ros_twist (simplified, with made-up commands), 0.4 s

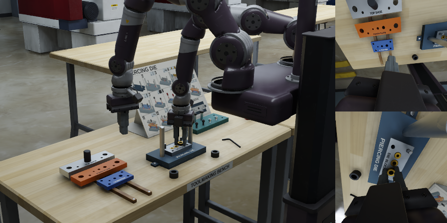R 397 32 54, 1 0 -100, 87 50 0, 21. L 393 318 185, 0 0 -100, -32 -95 0, 0. Base. Camera -681 1221 736, 66 -68 -33, -72 -69 0

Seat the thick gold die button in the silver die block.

right_twist: {linear: {x: -0.001, y: 0.002, z: 0.010}, angular: {x: 0.00, y: 0.00, z: 0.00}}
right_gripper: {position: 0.036}
left_twist: {linear: {x: 0.000, y: 0.000, z: 0.000}, angular: {x: 0.00, y: 0.00, z: 0.00}}
left_gripper: {position: 0.000}
cmd_vel: {linear: {x: 0.000, y: 0.000}, angular: {z: 0.000}}
